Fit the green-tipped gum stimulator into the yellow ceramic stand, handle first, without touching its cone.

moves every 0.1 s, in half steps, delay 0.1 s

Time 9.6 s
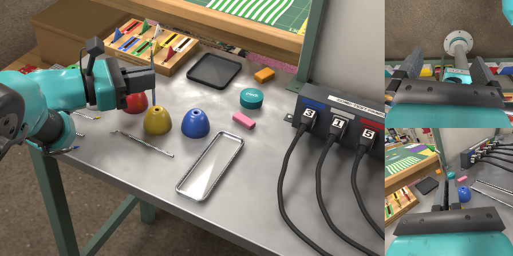C542 R486643441595502530530500405005 L387603427500600501573500432094

R501508502
R500510500
R500512500
R500508500
hold
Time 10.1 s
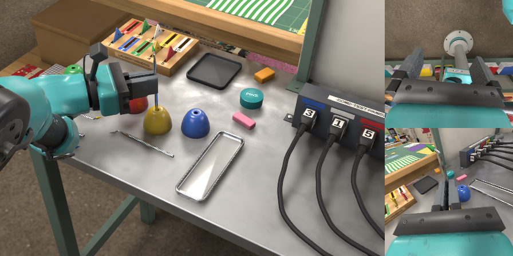C542 R486645441595502530530500405005 L387603427500600501573500432094

hold
R500512500
R500522500
R500530500
R500532500
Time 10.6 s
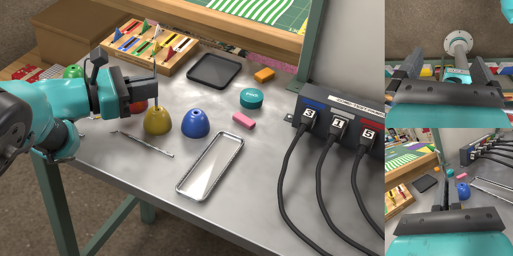C542 R486648441595502530530500405005 L387603427500600501573500432094

R500526500
R500520500
R500514500
R500510500
R500504500
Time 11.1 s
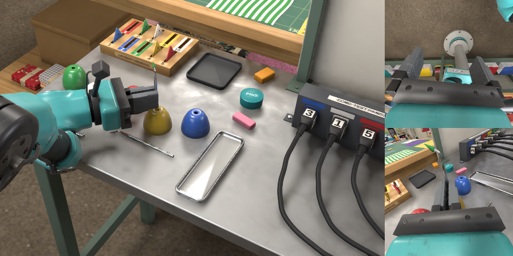C542 R486654441595502530530500405005 L387603427500600501573500432094

hold
hold
R500504500500500500513
hold
hold
hold
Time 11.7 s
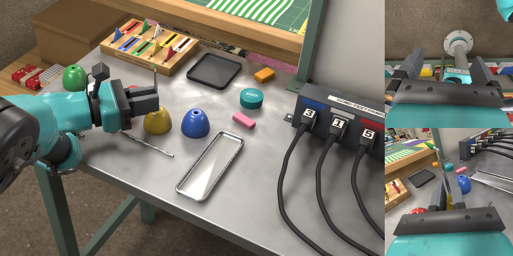C542 R486655441595502530530500405018 L387603427500600501573500432094

R493498498500500500514
R481498495
R463494488500500500519
R448486482
R441478483500500500509
